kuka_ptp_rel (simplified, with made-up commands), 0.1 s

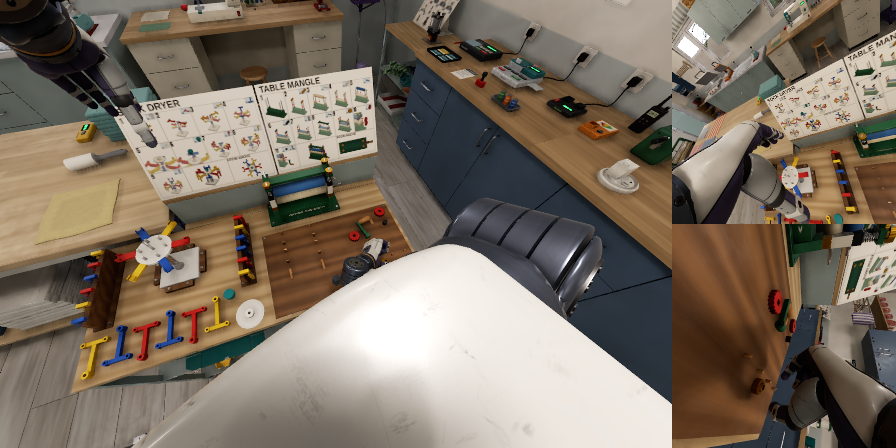R joints -25 15 -14 106 -50 -88 40, 254 -389 50, -42 -62 -66, 84 -55 -2, 22, tips 15 21 124, 15 72 125, 6 43 74, -10 40 66, -21 39 60. L joints 105 18 -78 94 69 -96 73, 563 -5 568, 0 0 -100, -100 0 0, 96, tips 15 12 123, 21 -106 124, 4 -106 125, -13 -107 122, -28 -104 102. Torso joints 910. Base. Head -39 57. Camera 105 -43 782, 42 -34 -84, -63 -78 0

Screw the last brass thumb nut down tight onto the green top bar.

R: PTP_REL {A1 0.04, A2 -0.08, A3 -0.07, A4 -0.24, A5 -0.26, A6 -0.06, A7 0.33}
R: GRIP(22.4)
